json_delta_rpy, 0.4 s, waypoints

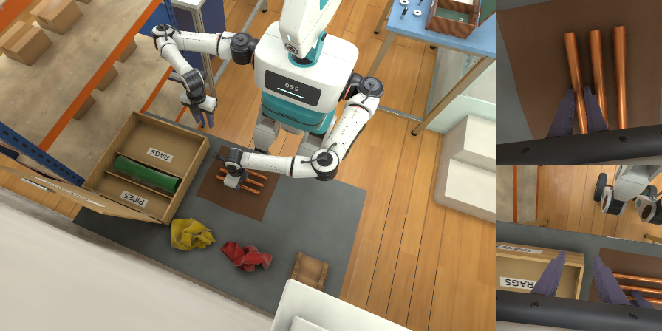R 297 -300 948, 0 0 -100, -6 100 0, 49. L 442 -79 814, 0 0 -100, -100 -7 0, 17. Base. Camera 798 172 1983, -36 -20 -91, -44 90 -2

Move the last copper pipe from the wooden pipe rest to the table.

{"right": {"position": {"x": 0.1, "y": -0.3, "z": 0.1}}, "left": {"position": {"x": -0.1, "y": -0.1, "z": -0.4}, "rotation": {"roll": 0.1, "pitch": -0.1, "yaw": 0.0}, "grip": 0.25}}
